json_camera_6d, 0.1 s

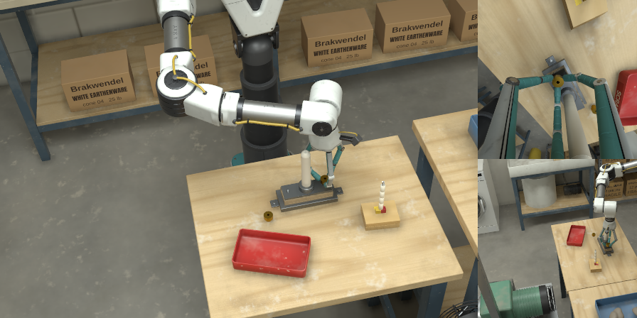R 233 53 1910, 8 67 73, -75 53 -40, 21, tips 0 -16 199, 15 11 199, -14 8 199. Camera 1519, -8 -68 -73
{"arm": {"position": [0.233, 0.053, 1.910], "rotation": [0.657, 0.516, -0.549, -0.749, 0.529, -0.399], "gripper": 0.021, "thumb": [0.000, -0.016, 0.199], "index": [0.015, 0.011, 0.199], "middle": [-0.014, 0.008, 0.199]}}

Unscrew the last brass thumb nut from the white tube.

{"arm": {"position": [0.234, 0.053, 1.911], "rotation": [0.495, 0.611, -0.618, -0.865, 0.417, -0.280], "gripper": 0.022, "thumb": [0.000, -0.017, 0.199], "index": [0.016, 0.010, 0.199], "middle": [-0.014, 0.008, 0.199]}}
